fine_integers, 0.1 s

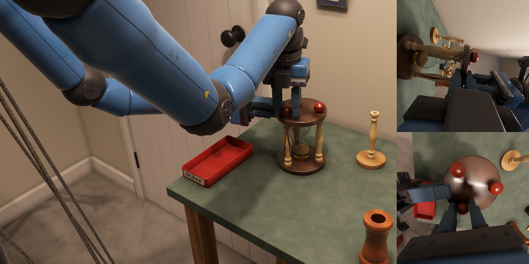R 590 -42 170, 0 0 -100, 52 -85 0, 31. L 609 4 146, 45 -89 0, 0 0 100, 13. Base. Camera -96 -718 718, 46 72 -52, 79 -60 -12
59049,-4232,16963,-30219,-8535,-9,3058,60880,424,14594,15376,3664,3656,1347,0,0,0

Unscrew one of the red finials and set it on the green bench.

59060,-4232,16952,-30203,-8598,-6,0,60888,422,14557,15376,3679,3635,49,7,9,2
